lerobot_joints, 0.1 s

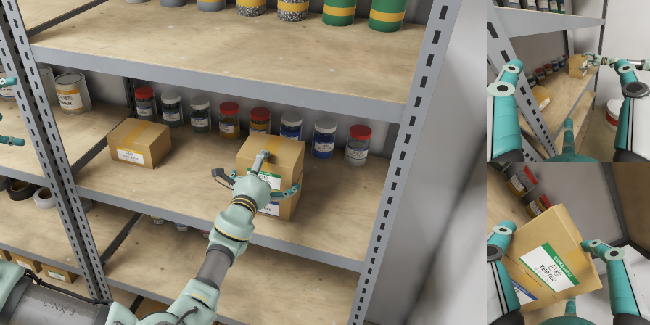R joints 13 60 -12 85 -14 -1 135, 630 -544 157, 100 2 0, 2 -87 50, 125, tips 0 -89 141, 23 16 148, -78 51 138. L joints 39 30 -27 144 -148 69 -65, 435 4 303, 51 -86 -7, -76 -49 42, 142, tips 0 82 147, 71 -41 147, -71 -41 147. Torso joints 470. Camera -149 -773 780, 75 27 -60, 34 -94 0
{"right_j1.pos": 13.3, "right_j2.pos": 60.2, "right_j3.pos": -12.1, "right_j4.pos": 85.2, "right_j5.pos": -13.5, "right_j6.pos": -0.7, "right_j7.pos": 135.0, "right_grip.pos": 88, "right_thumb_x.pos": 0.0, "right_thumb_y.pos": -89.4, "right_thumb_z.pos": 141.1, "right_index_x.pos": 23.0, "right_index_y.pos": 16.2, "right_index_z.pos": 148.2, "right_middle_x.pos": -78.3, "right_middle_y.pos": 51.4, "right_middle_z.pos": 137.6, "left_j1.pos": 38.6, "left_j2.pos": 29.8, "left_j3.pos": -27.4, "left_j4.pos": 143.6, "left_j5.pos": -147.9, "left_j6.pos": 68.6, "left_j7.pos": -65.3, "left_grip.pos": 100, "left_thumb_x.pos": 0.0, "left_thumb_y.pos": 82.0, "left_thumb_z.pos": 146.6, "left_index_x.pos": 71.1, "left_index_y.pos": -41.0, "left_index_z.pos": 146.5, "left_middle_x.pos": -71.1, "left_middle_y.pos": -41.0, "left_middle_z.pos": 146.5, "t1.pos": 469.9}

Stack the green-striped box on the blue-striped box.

{"right_j1.pos": 13.3, "right_j2.pos": 59.9, "right_j3.pos": -11.9, "right_j4.pos": 85.1, "right_j5.pos": -13.7, "right_j6.pos": -0.5, "right_j7.pos": 134.9, "right_grip.pos": 88, "right_thumb_x.pos": 0.0, "right_thumb_y.pos": -90.4, "right_thumb_z.pos": 141.1, "right_index_x.pos": 24.0, "right_index_y.pos": 17.2, "right_index_z.pos": 148.2, "right_middle_x.pos": -79.3, "right_middle_y.pos": 52.4, "right_middle_z.pos": 136.6, "left_j1.pos": 38.6, "left_j2.pos": 29.8, "left_j3.pos": -27.3, "left_j4.pos": 143.6, "left_j5.pos": -147.8, "left_j6.pos": 68.6, "left_j7.pos": -65.3, "left_grip.pos": 100, "left_thumb_x.pos": 0.0, "left_thumb_y.pos": 82.0, "left_thumb_z.pos": 146.6, "left_index_x.pos": 71.1, "left_index_y.pos": -41.0, "left_index_z.pos": 146.5, "left_middle_x.pos": -71.1, "left_middle_y.pos": -41.0, "left_middle_z.pos": 146.5, "t1.pos": 469.9}
